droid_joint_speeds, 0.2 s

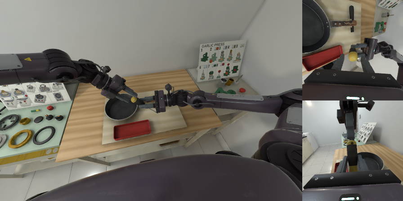R joints 70 66 -102 117 1 26 -119, 437 -25 198, 17 97 -17, 99 -17 0, 32. L joints -52 139 47 112 -21 37 -13, 446 24 246, -12 -65 -75, -13 -74 67, 52. Torso joints 730. Base. Camera 128 -15 632, 59 -11 -80, -19 -98 0

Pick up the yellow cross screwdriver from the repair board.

[0.00, 0.00, 0.00, 0.00, 0.00, 0.00, 0.00, 1.00, -0.30, 0.27, 0.05, -0.03, 0.18, -0.33, 0.06, 0.53, 0.000, 0.000, 0.000, 0.00]
